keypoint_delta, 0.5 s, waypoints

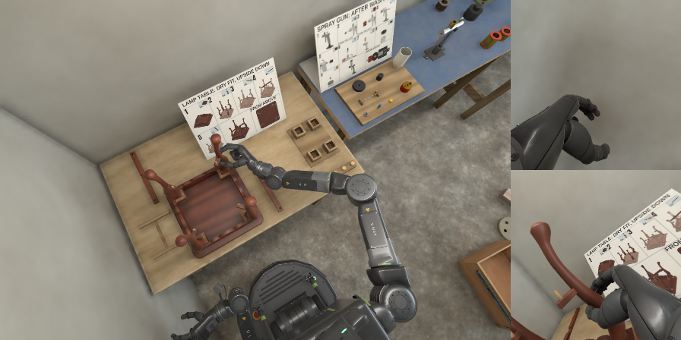R -128 997 376, -98 16 -9, -13 -21 97, 23, tips 15 27 124, 24 64 126, 6 66 125, -10 43 56, -22 42 51. L -263 1099 -221, -90 43 -8, 21 58 79, 54, tips 15 -12 125, 24 -81 126, 6 -82 126, -10 -40 66, -21 -39 60. Base. Camera 1181, 0 95 31, 100 0 0

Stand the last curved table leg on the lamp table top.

R500510500498500513502506485t503520494i498489497m499491496r500500500l500500500 L500500499500503505498498498t500500500i500500500r500500500l500500500 B500501500
